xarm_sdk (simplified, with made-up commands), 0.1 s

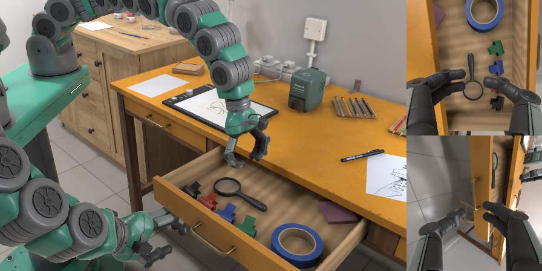R 605 -438 109, 49 62 -62, 38 48 79, 30, tips 0 -24 145, 12 23 147, -12 23 146. L 754 -185 138, 23 -14 -96, -70 -71 -6, 28, tips 0 23 129, 12 -22 131, -12 -22 130. Camera 741 -971 665, -11 86 -50, 99 13 0
right.set_servo_cartesian([605.0, -437.7, 108.7, 128.0, -0.1, 141.9])
right.set_gripper_position(201)
right.move_thumb(0.0, -23.9, 145.3)
right.move_index(11.5, 22.9, 146.7)
right.move_middle(-11.5, 23.1, 146.2)
left.set_servo_cartesian([754.1, -184.6, 137.5, -176.3, -15.0, -45.4])
left.set_gripper_position(188)
left.move_thumb(0.0, 23.1, 129.0)
left.move_index(11.5, -21.6, 130.6)
left.move_middle(-11.5, -22.0, 130.3)

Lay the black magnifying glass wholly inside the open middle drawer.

right.set_servo_cartesian([605.1, -437.4, 108.8, 128.0, -0.1, 141.8])
right.set_gripper_position(202)
right.move_thumb(0.0, -23.9, 145.4)
right.move_index(11.5, 23.4, 146.1)
right.move_middle(-11.5, 23.8, 146.4)
left.set_servo_cartesian([745.8, -190.2, 164.3, -176.5, -14.8, -45.3])
left.set_gripper_position(190)
left.move_index(11.5, -22.5, 130.8)
left.move_middle(-11.5, -22.6, 130.1)
